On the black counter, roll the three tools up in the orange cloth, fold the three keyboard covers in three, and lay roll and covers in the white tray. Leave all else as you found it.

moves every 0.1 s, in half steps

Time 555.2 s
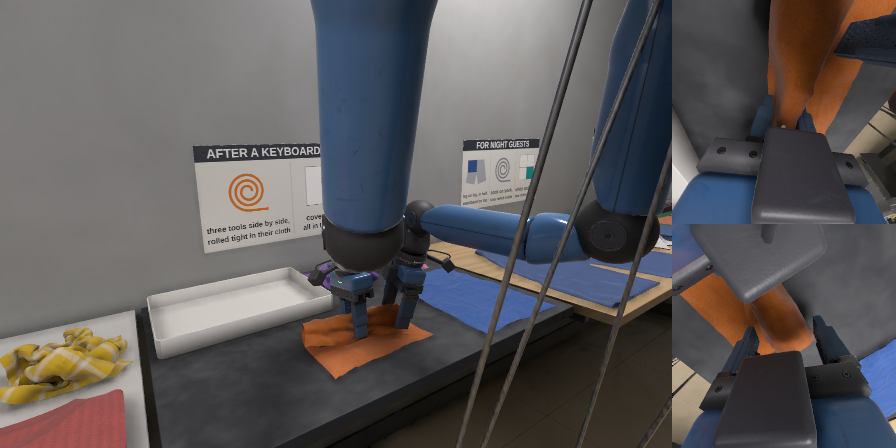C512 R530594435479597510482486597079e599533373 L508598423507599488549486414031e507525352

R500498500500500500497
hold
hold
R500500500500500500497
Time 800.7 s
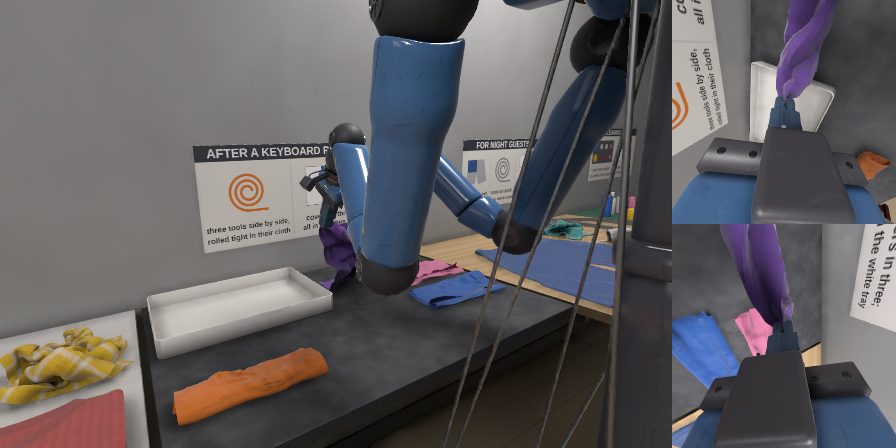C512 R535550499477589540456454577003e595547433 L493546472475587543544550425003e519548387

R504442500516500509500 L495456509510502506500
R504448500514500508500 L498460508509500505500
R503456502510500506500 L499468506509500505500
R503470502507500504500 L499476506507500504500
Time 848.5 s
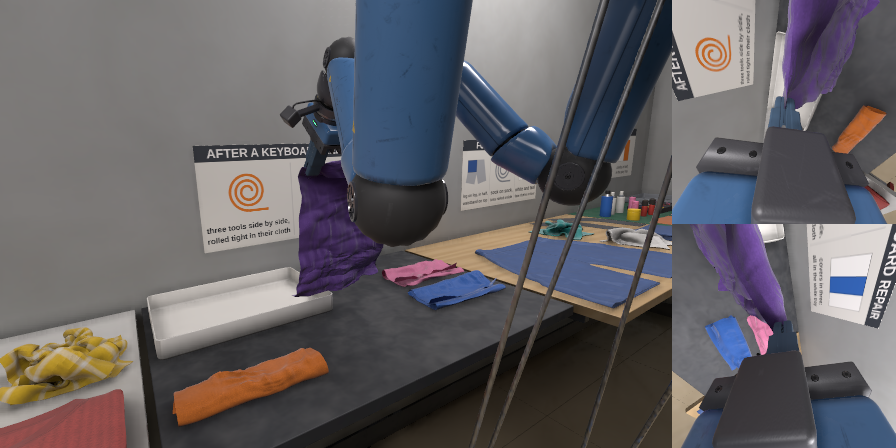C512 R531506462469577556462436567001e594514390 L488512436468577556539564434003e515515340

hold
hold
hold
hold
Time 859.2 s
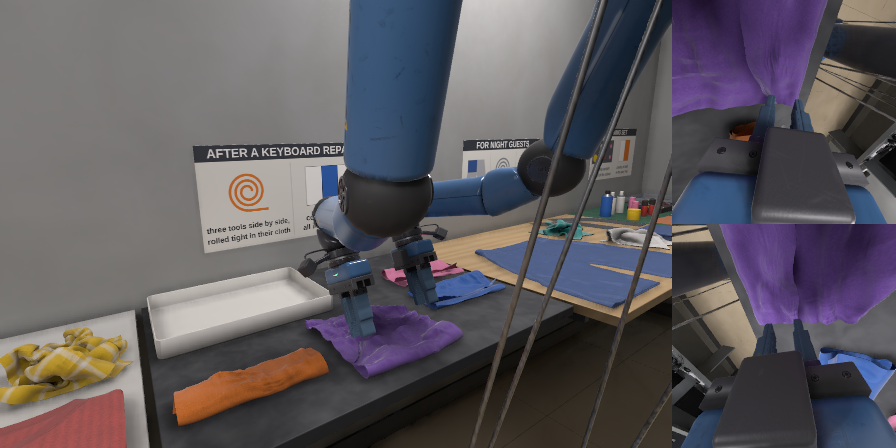C512 R548585432520592466454539580022e590512396 L510585400520592466546461421021e513514343

R500482500526500515494 L502482501526500515494
R499482502526500515500 L502484501526500515500
R499482502526500515496 L501484503526500515500
R499482502526500515500 L501482503526500515500
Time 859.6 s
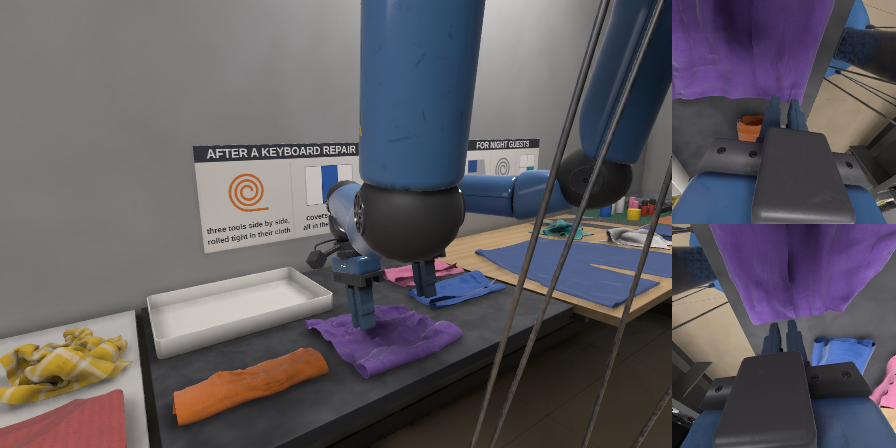C512 R548581432510598483451520585012e600516385 L511582400510598483549481415015e516516330

R500484500524500514500 L502482501524500514500
R500488500517500510500 L502486501517500510500
R500492500510500506500 L502492501510500506497
R499496502 L499498502505500503500
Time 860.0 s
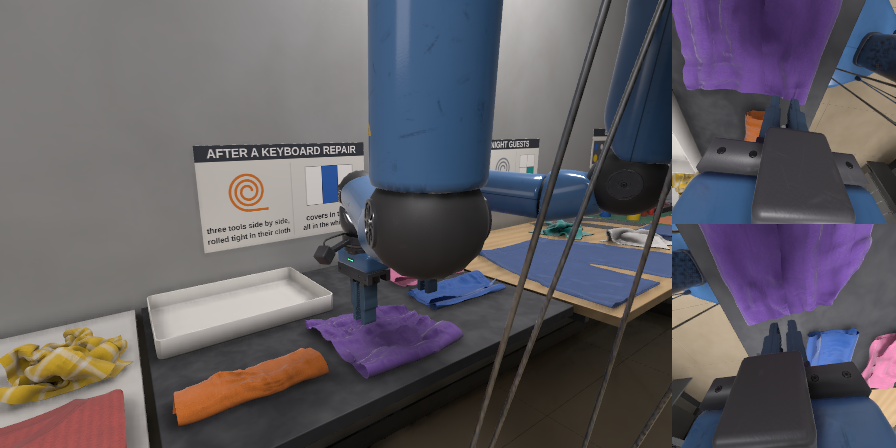C512 R548578432501600499450501587012e607517379 L511578401501600500550499414015e517517322

hold
R499500502500500500500
hold
L501498498
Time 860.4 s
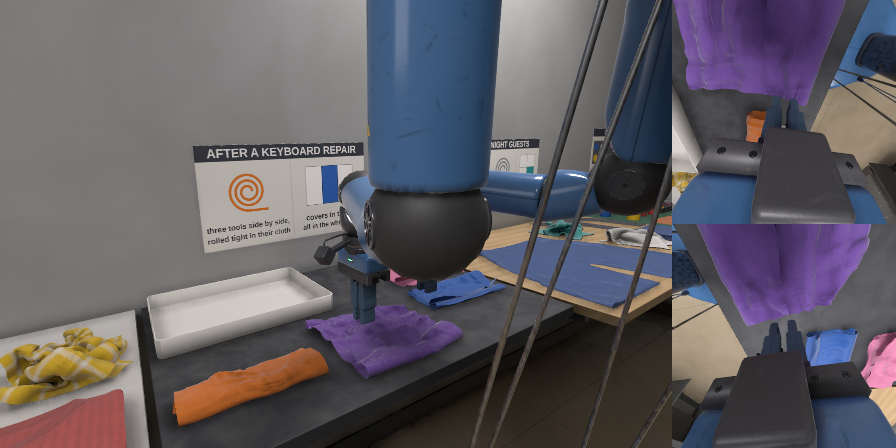C512 R548578433500600500450500587012e607517379 L511578401500600500550500414012e517517321

hold
hold
hold
hold
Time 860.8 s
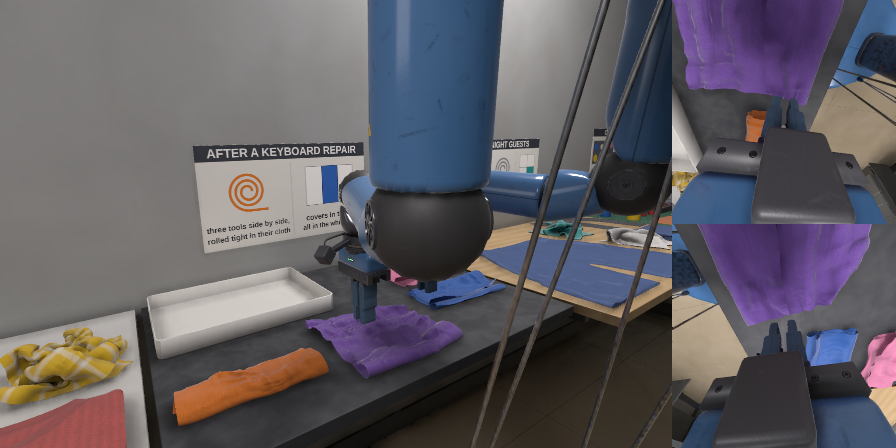C512 R548578432500600500450500587012e607517379 L511578401500600500550500414012e517517321

hold
R496500502500502500518 L497502505500500500521
R492502507500506500500 L490502513
R486504513500512500500 L483504525
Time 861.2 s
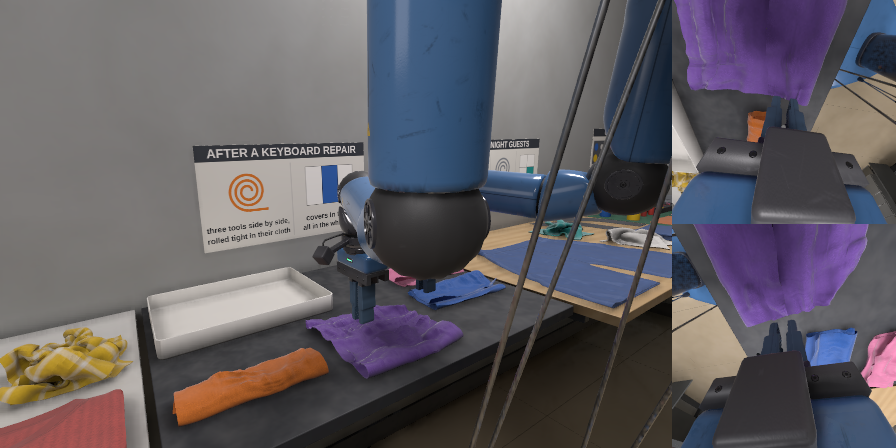C512 R547578433500600500452500588012e606517379 L510578402500600500550500413012e517517323

R482508519500516500500 L477506535
R476508525500518500500 L471508546
R472508528500522500500 L467508553
R471510527500524500500 L467508553498500499500
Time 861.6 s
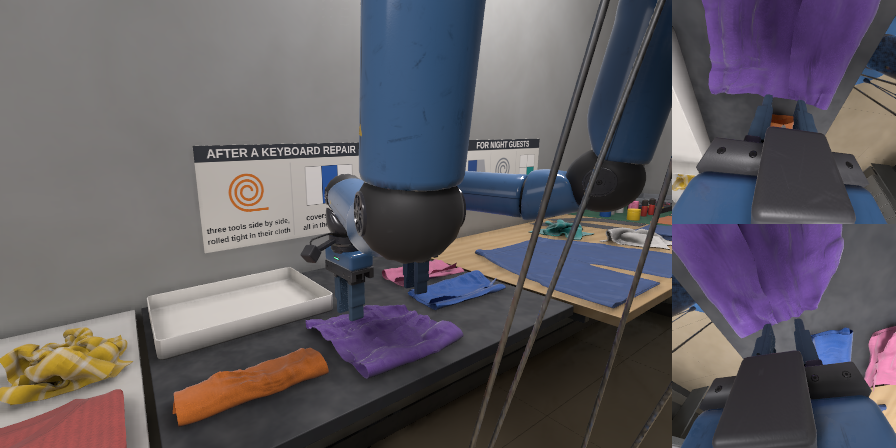C512 R542580438500600500465500594030e600516384 L504580412501600500550500413033e516516333

R472510525498524499500 L465508552
R471508527498522499500 L467508553
R471510527500522500500 L468510551
R473516526500520500500 L467516548
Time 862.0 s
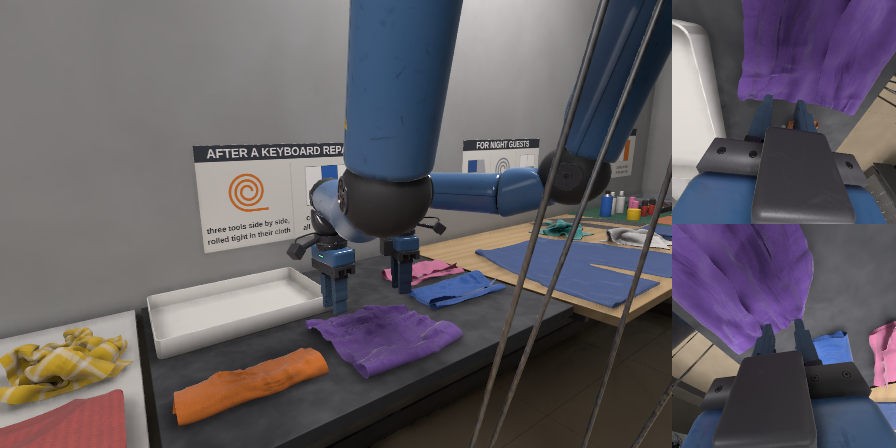C512 R536583444501600499483502598030e593514391 L497583423501600499550499414033e512513346

R474522524500518500500 L469522545
R476526521500516500500 L476526537
R481528517500512500500 L481526528
R488522512502508501500 L487520518
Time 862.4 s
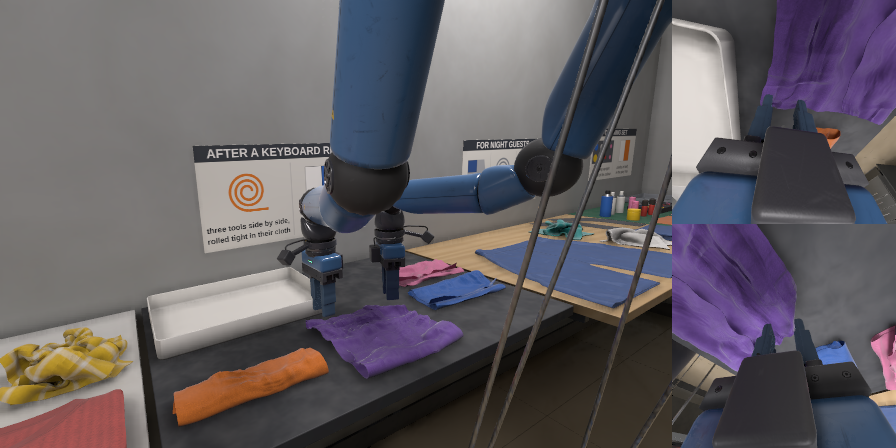C512 R530588449501600498495502600030e587511397 L491588432501600499550499414033e508509357

R494514506502504501500 L492514509
R496506502 L498506503
hold
R501498498
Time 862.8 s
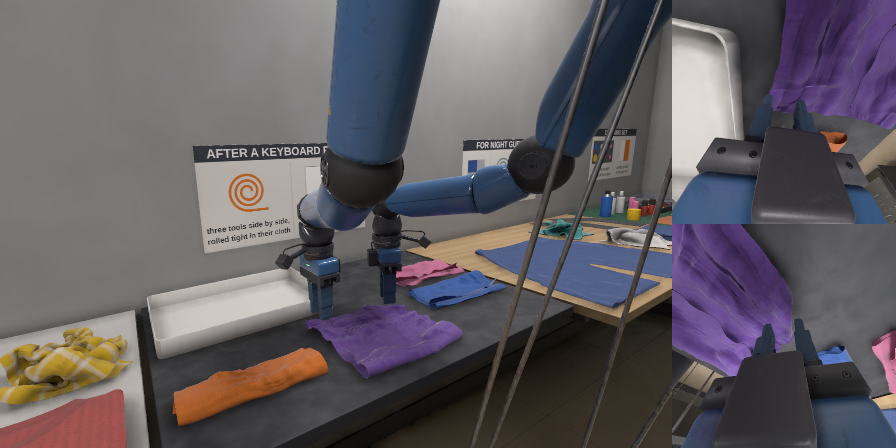C512 R529591450501600499497501600030e585510399 L490590433501600499550499414033e508507360

hold
R500500500500502500500 L500500500
R501506498 L500506500
R502512497500504500500 L499512502
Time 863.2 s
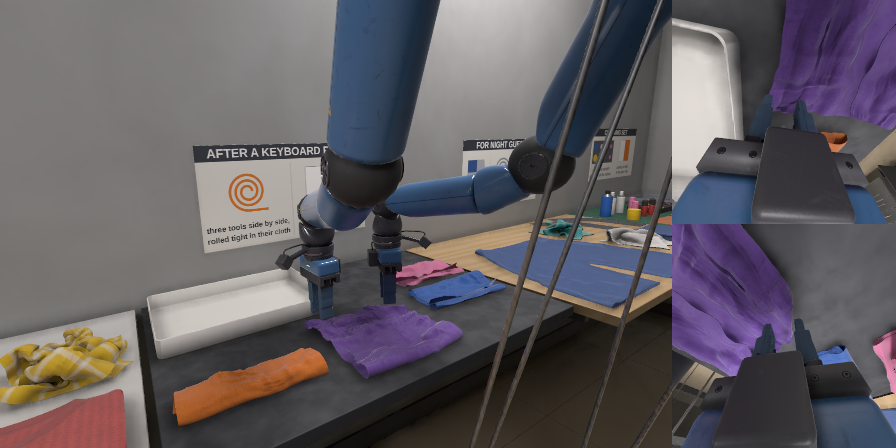C512 R530591450501600499497501600030e585510398 L490590433501600499550499414033e508507360

R502518497500506500500 L501518503
R502522497500506500500 L501522503
R502520497500504500500 L499522502
R501518498500504500500 L500518500
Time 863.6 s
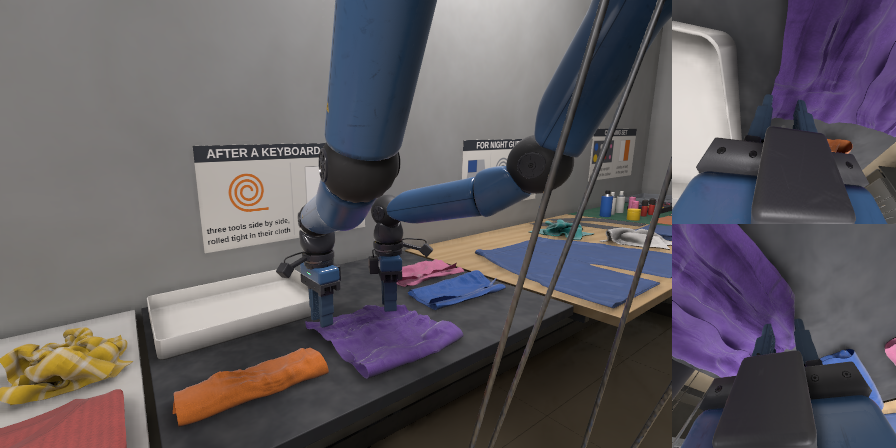C512 R530595449501600499501501600030e585510399 L490595434501600499550499414033e507506363

R500518500 L500516500
R500516500 L500516500
R500512500 L500512500
R500508500 L500508500
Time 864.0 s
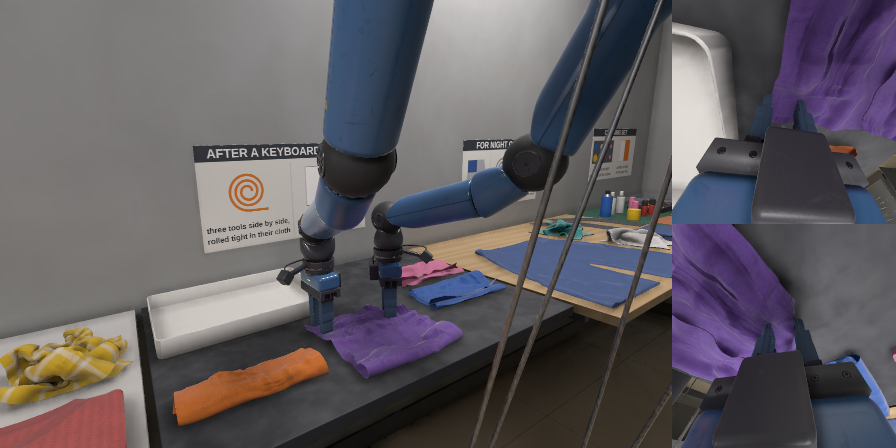C512 R530599449501600499503501600030e584509400 L490599434501600499550499414033e506505365

hold
R501504498
L500504500498500499497
L500504500498500499490
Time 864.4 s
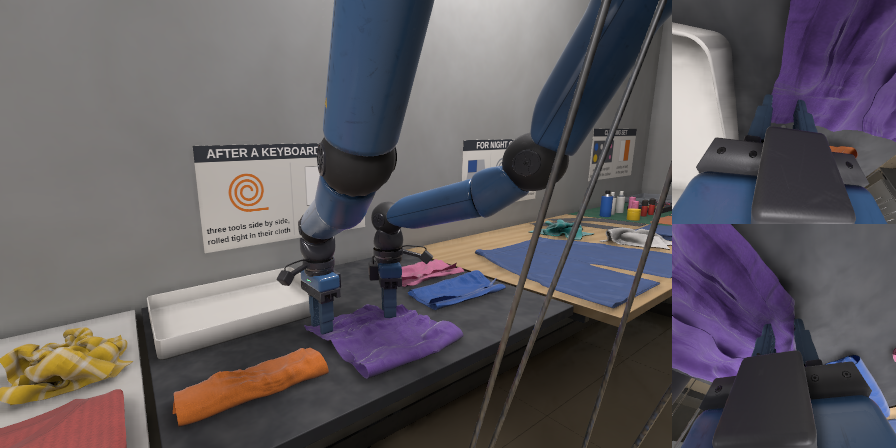C512 R530599449501600499503501600030e583509400 L490599434501600500550499414033e506504365

L501504498500500500490
L501504498500500500490
L500504500500500500510
L501504498498500499509
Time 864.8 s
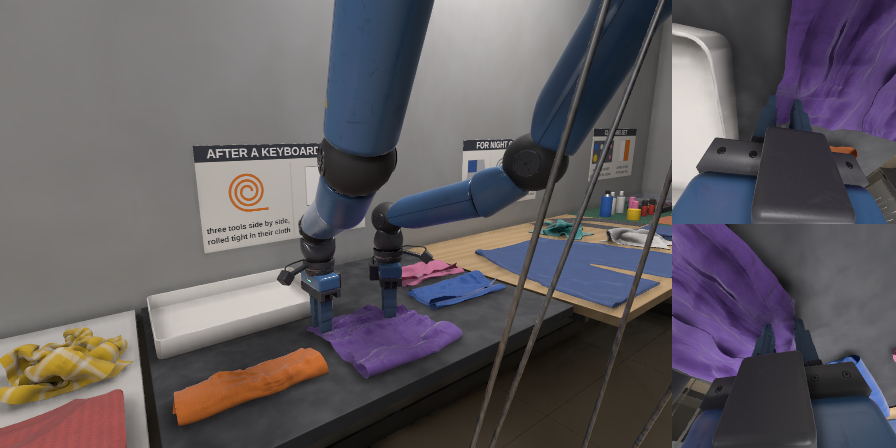C512 R530599449501600499503501600030e583509400 L490599434500600500550499414022e506504365

L501504498
hold
hold
hold
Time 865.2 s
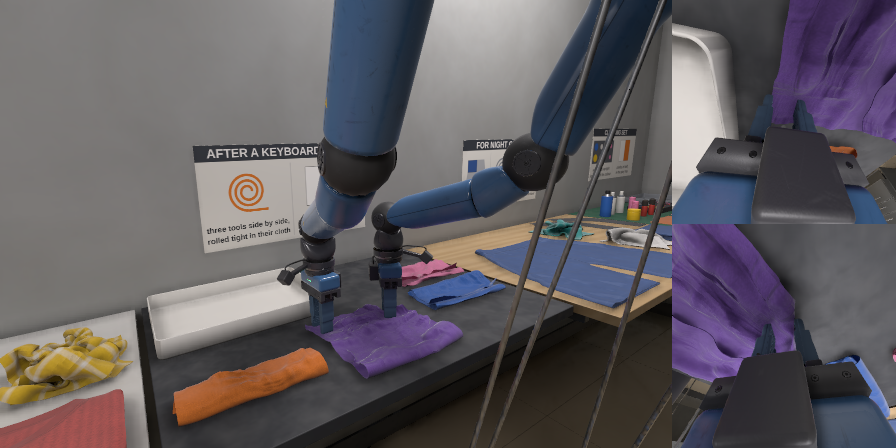C512 R530599449501600499503501600030e583509400 L490599434501600499550499414032e506504365

hold
R501504498500500500494 L500504496500500500494
R500504496
L503504495498500499496
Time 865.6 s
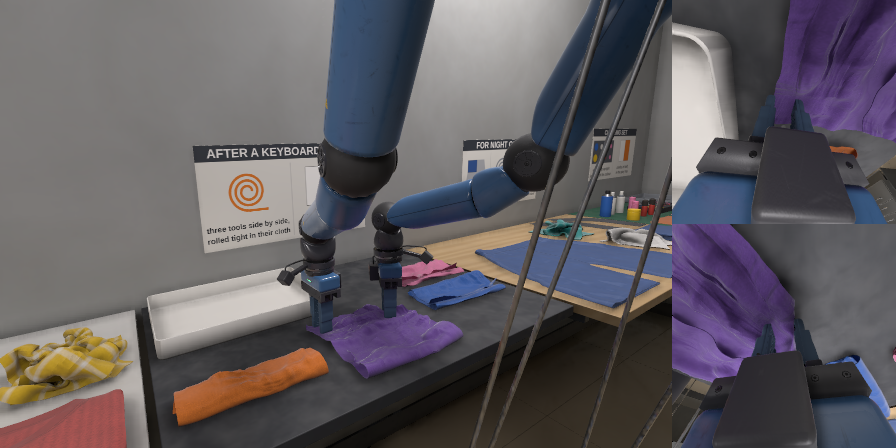C512 R530599449500600499503501600030e584509400 L490599434500600500550500414026e507505365

R501504494 L503504495
L503504495498500499495
R501504494499498497494 L504504493
L502504492500500500496
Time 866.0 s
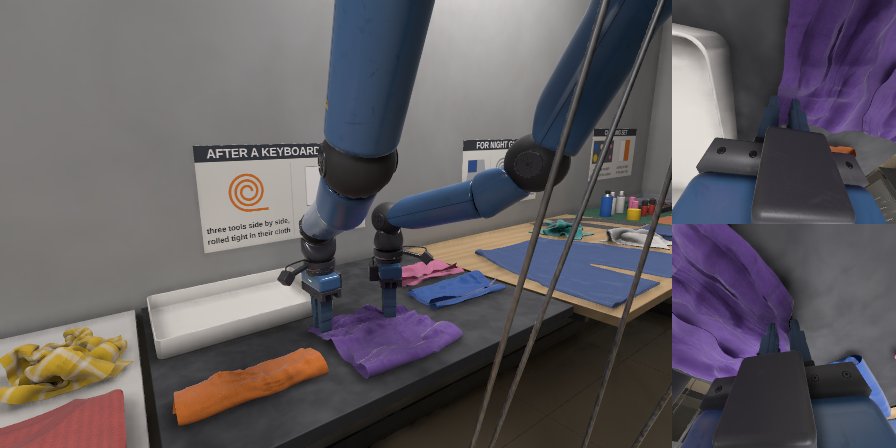C512 R530599449501600499503501600019e584509399 L490599433501600499550499414017e507505364

R502504497500500500494 L502504492
R501504494 L504504493498500499496
R501504494498500499497
R501504494498500499496 L503504495498500499497
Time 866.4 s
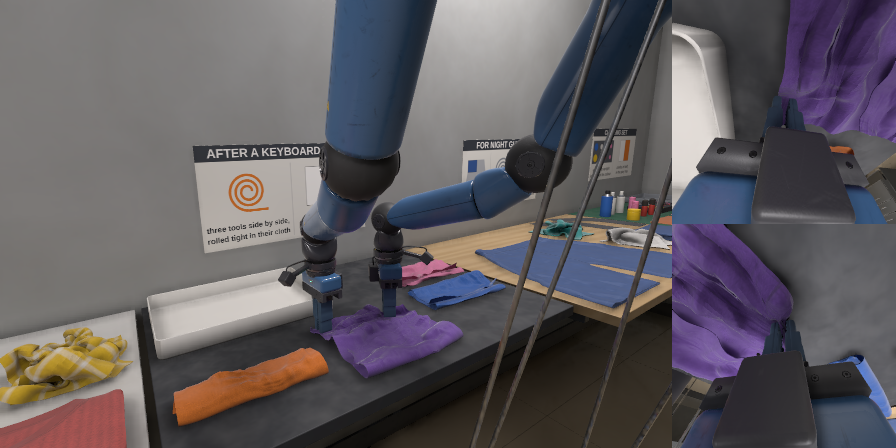C512 R530599448501600499502501600009e584510399 L491599433501600500550499414010e507506363

L501504494
R500504496500500500497 L502504492498500499497
R501504494 L504504493
R501504494 L503504495
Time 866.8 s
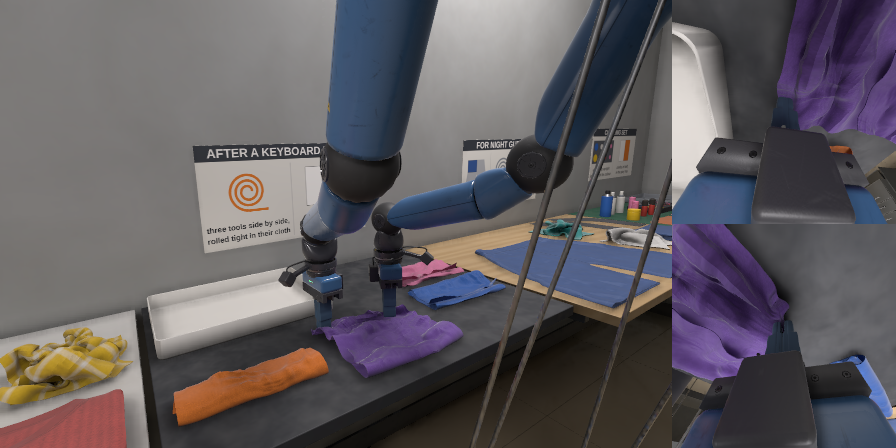C512 R530599447501600499502501600004e584510398 L491599432501600499551499414000e507506362

R501504494498500499500 L503504495
R502504497498500499497
hold
hold
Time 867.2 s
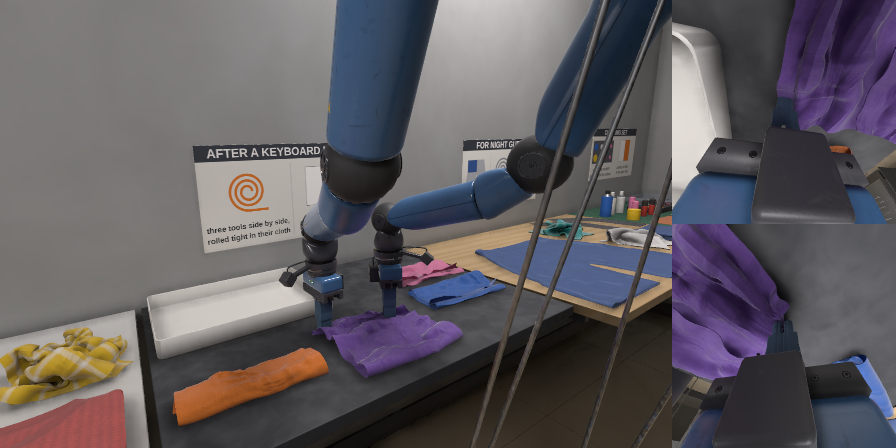C512 R530599447501600499502501600003e584510398 L491599432501600499551499414000e508506362

R502504497500500500504
hold
hold
hold
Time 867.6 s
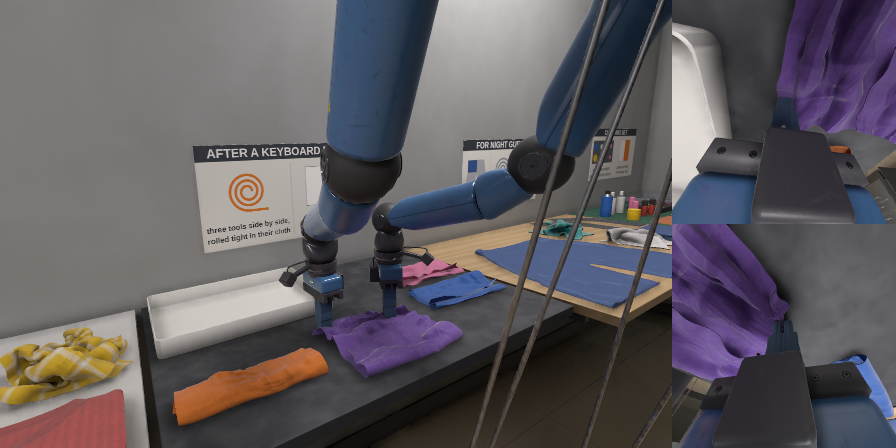C512 R530599447500600499502501600003e585510398 L491599432501600499551499414000e508506362

hold
hold
hold
L502498497500500500500
L501492498
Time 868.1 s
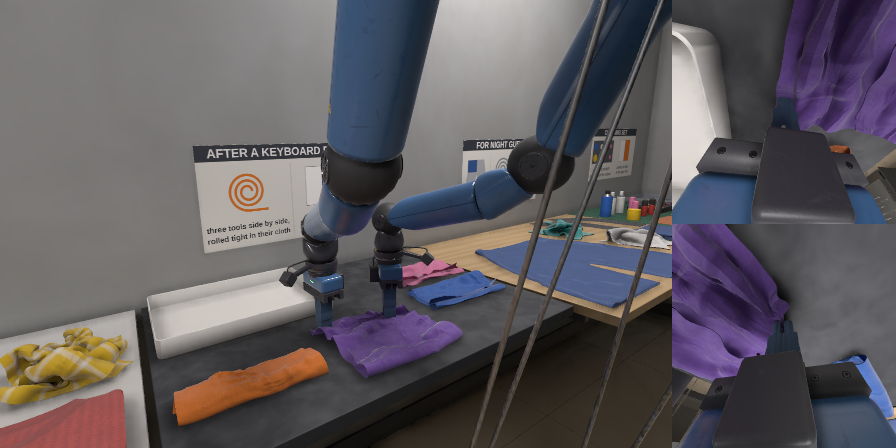C512 R530599447501600499502501600003e585510398 L491599431501600499551499414000e508507361

L500486500502500501500
L500480500502500501534
L502480497
L503482495
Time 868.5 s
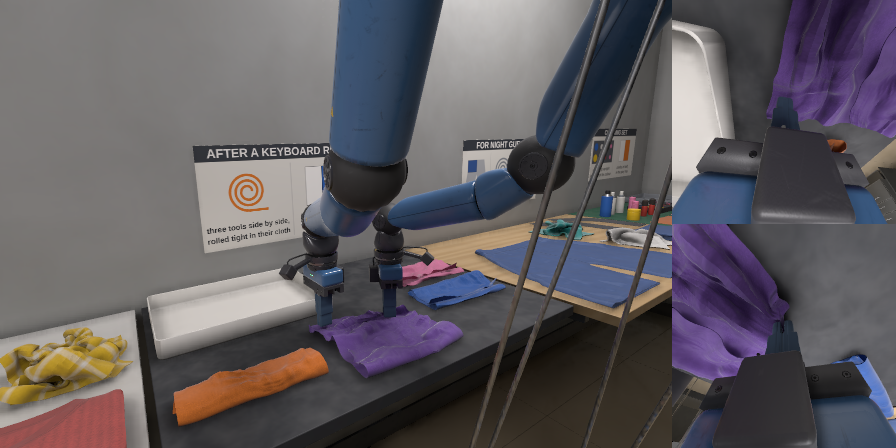C512 R530599447501600499502501600003e585510398 L492595431500600500551500414000e509508358

L503484495
L503484495
L503488495
L502492497
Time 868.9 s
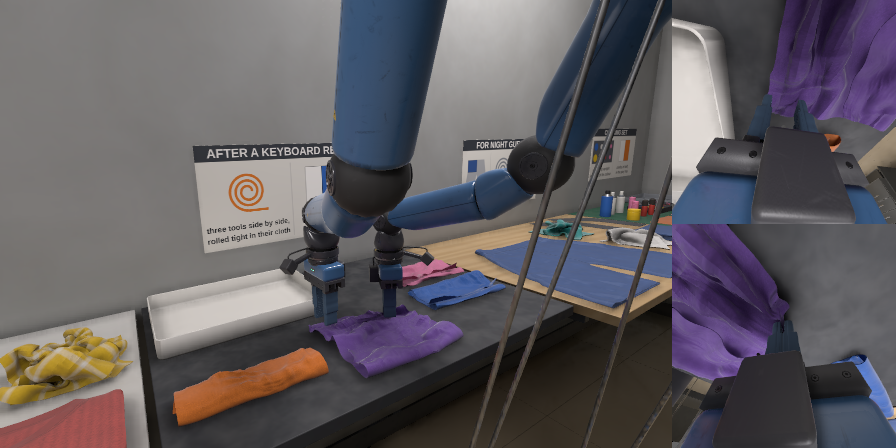C512 R530599447501600499502501600003e585510398 L492591430500600500551500414034e509509355

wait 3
L500500500
hold
L499504502
L498510503
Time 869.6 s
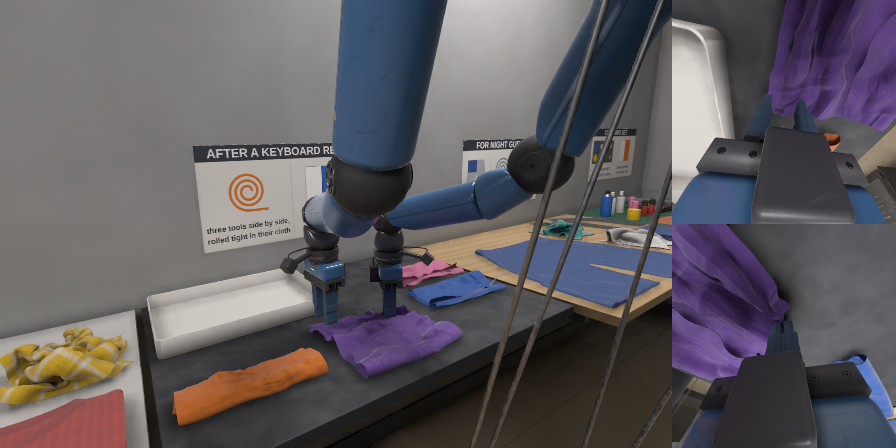C512 R530599447501600499502501600003e585510398 L492592430500600500551500414034e509509355

L495516504
L495520504
L496520502
L498518503
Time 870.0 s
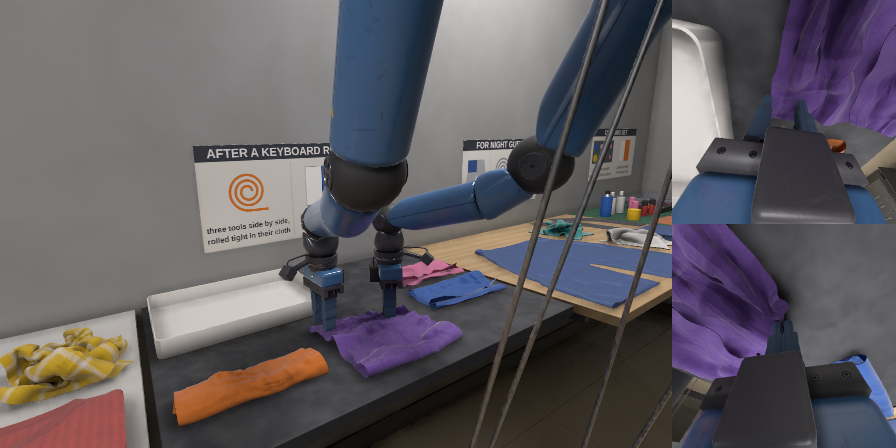C512 R530599447501600499502501600003e585510398 L491596430500600500551500414034e508508358

L499516502
L500516500
L500512500
L500508500
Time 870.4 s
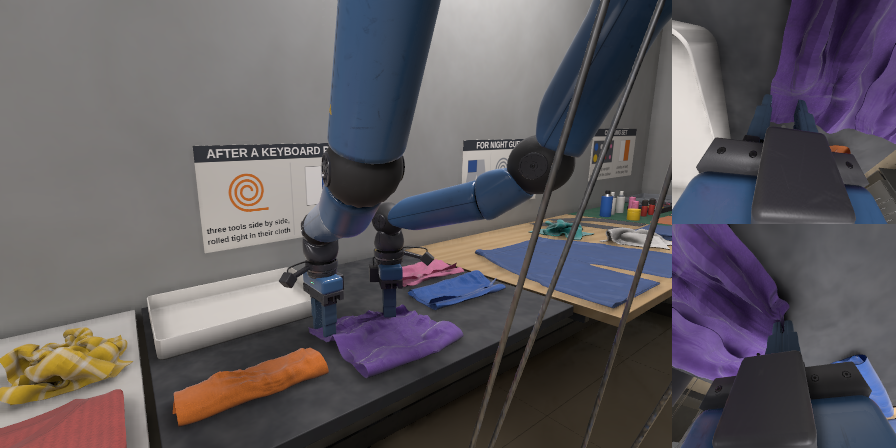C512 R530599447501600499502501600003e585510398 L491599431500600500551500414034e508507360

hold
hold
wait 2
L501504498500500500494
hold
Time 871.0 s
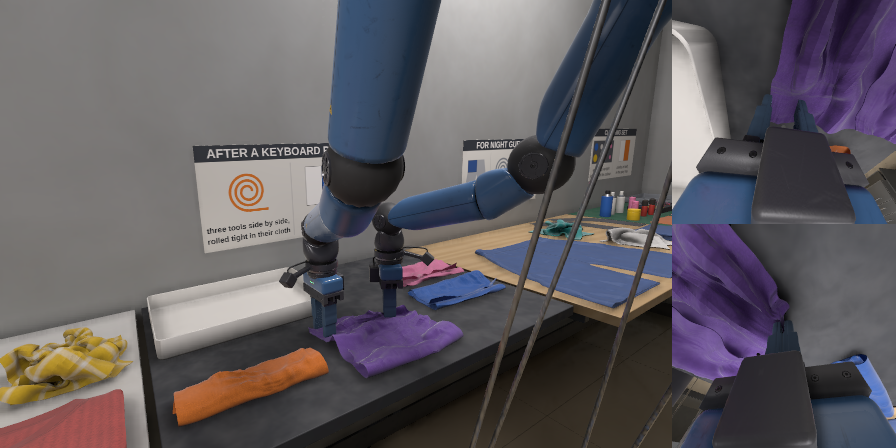C512 R530599447501600499502501600003e585510398 L491599431500600500551500414034e508507360

L502504497
L502504497500502500494
L503506495
L503504495500500500495
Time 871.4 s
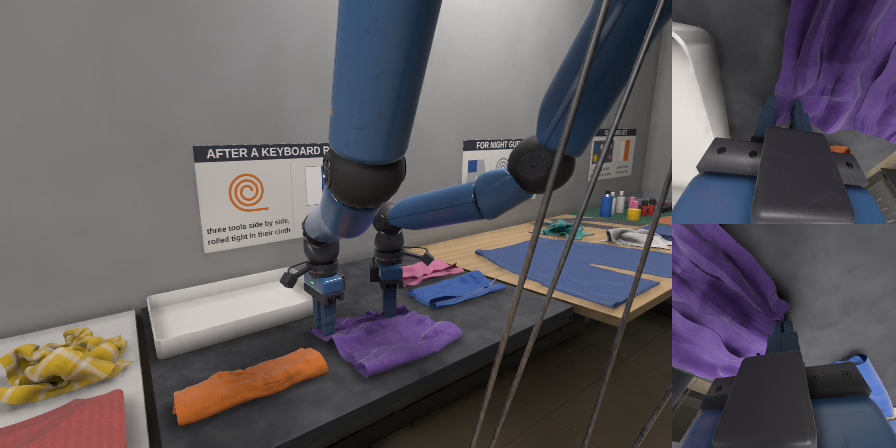C512 R530599447501600499502501600003e585510398 L491599431500600500550500413023e508508359

hold
L502506497500500500496
L503506495
L503504495499500497496
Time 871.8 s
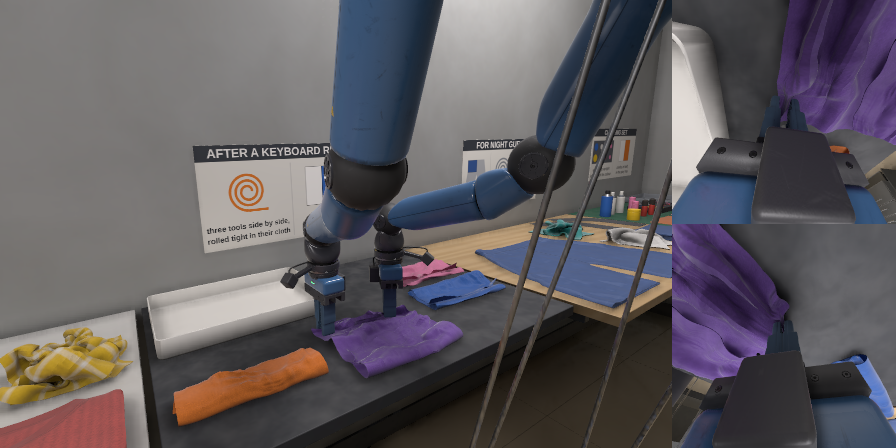C512 R530599447501600499502501600003e585510398 L492599430499600501550501413014e509508359

L504504493
L503506495500500500497
L501506494
L501504494500500500497
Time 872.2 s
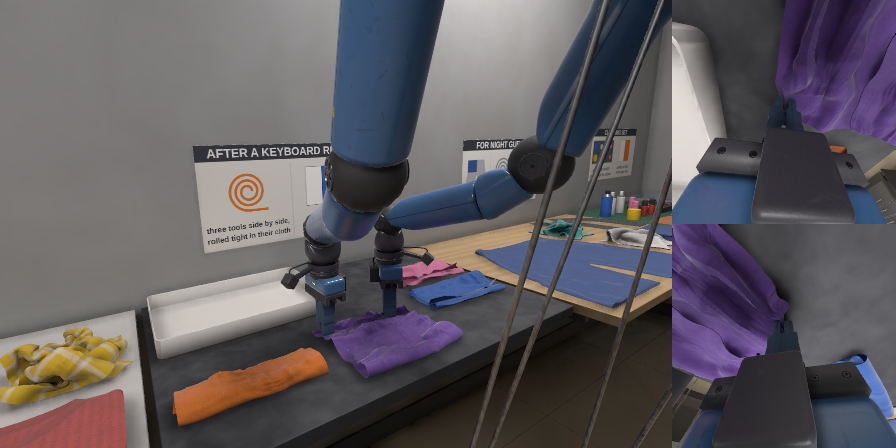C512 R530599447501600499502501600003e585510398 L492599429500600501550501413006e509508358

L503504495
L503506495498500499500
hold
hold
L502504497498500499504
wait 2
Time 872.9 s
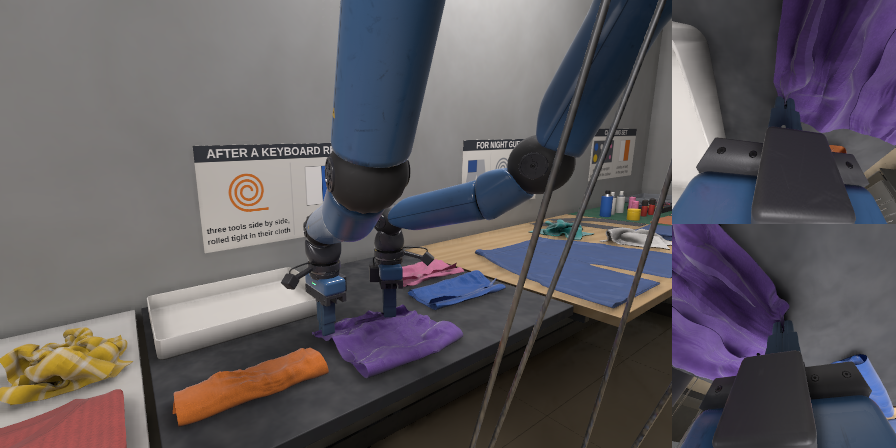C512 R530599447501600499502501600003e585510398 L492599429500600500550500413003e509509357

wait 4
R501498498 L500498500500500500500
R502492497502498501500 L499490502502500501500
R502482497505496503500 L497476505503500502500
R505472496507494504500 L500466504507500504500
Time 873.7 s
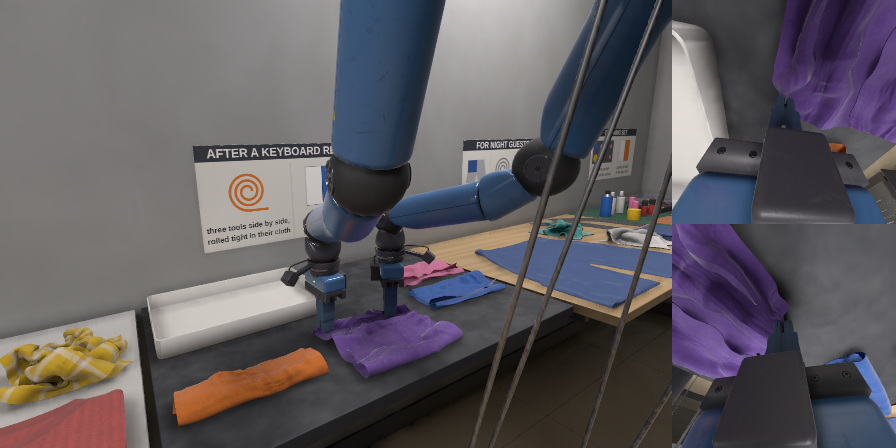C512 R530597446500600501501499600003e587511396 L492597430499600502550502414003e509509355

R508468491511492504500 L505462496510500506500
R507468488517488507500 L508462486514500508500
R509472484518486508500 L511466481517500510500
R510478483518486508500 L513470478517500510500
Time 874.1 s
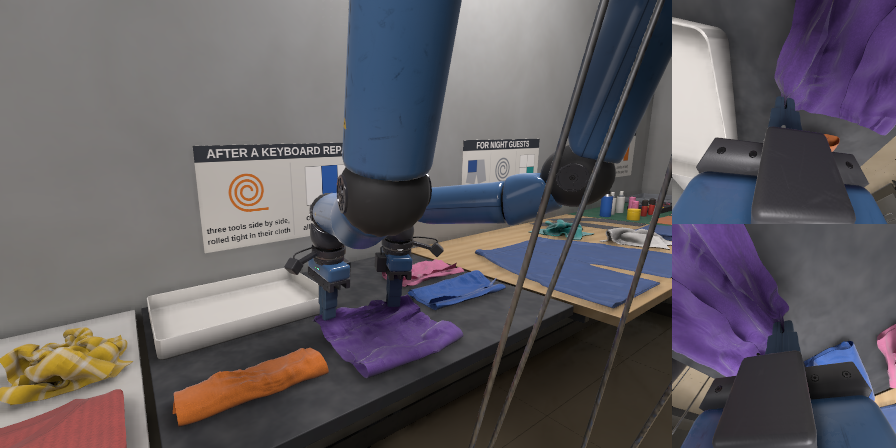C512 R532590444494599512493488599003e595515387 L494588427493599512550514414003e513514344

R509482484521486508500 L514476476517500510500
R509486484521486508500 L515484474519500511500
R507490483519484507500 L515488474519500511500
R510492483519484507500 L515488474519500511500
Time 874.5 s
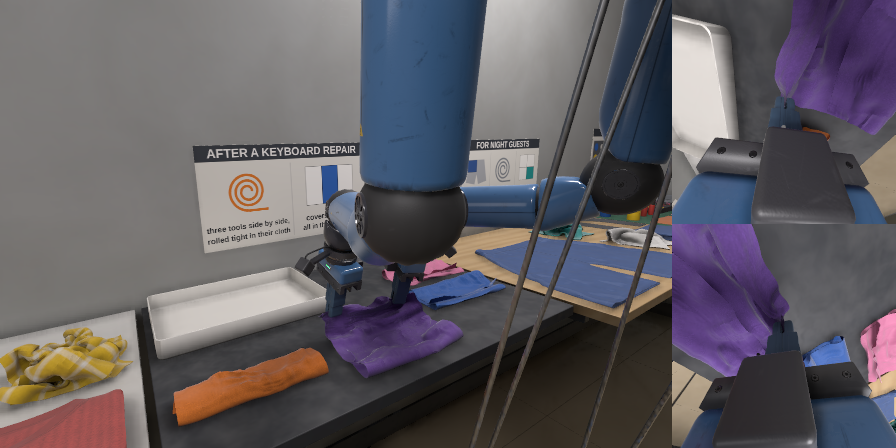C512 R534587440487596526483472595003e605517379 L497584422485596526548529417003e516516328

R510494483521486508500 L513490473519500511500
R510496483522486506500 L515494474517500510500
R510498483523486504500 L515500474517500510500
R510500483522486506500 L515504474519500511500
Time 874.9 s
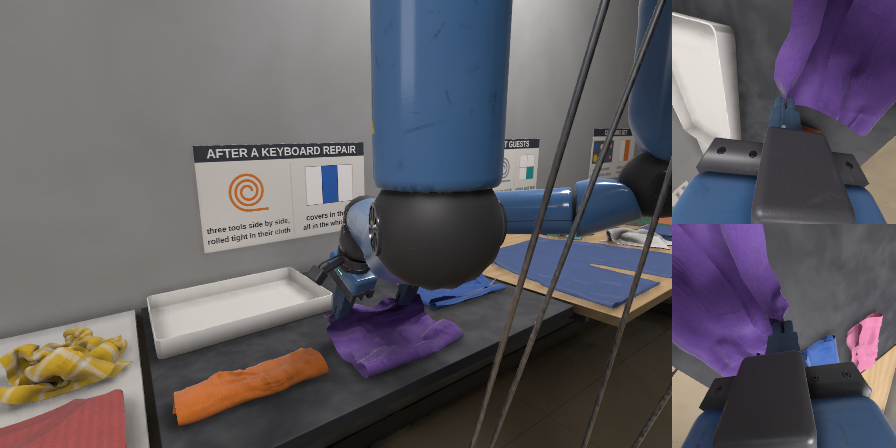C512 R536586436479590539474456586003e615517372 L500583416478590538545544422003e518517315

R511502481520486505500 L516504472520500509500
R511504481521486503500 L516506472520500509500
R509506480523488504500 L517510471519500511500
R510508478523488504500 L518514469516500512500
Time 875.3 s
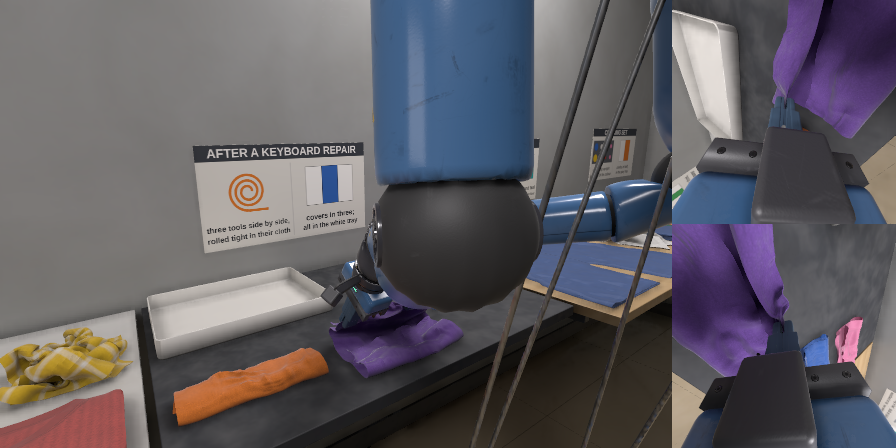C512 R538587432472581551468442575003e624516369 L504584410471581551541559430003e516515303

R513510478522488501500 L518516469517500510500
R516512477522490501500 L519518467517500510500
R514512476520490502500 L519520467516500509500
R514514476518490501500 L518520469514500508500
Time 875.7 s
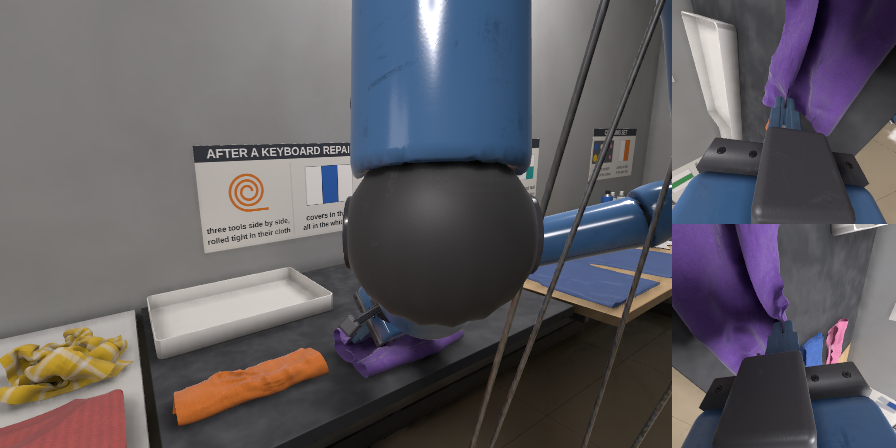C512 R541589427466571561463430561003e631514369 L508588402465571561536570438003e512513296

R513514478515492502500 L518522469512500507500
R512514479512494500500 L517522471511500504500
R509510484509496501500 L513516478
R506508490 L508510486503500502500
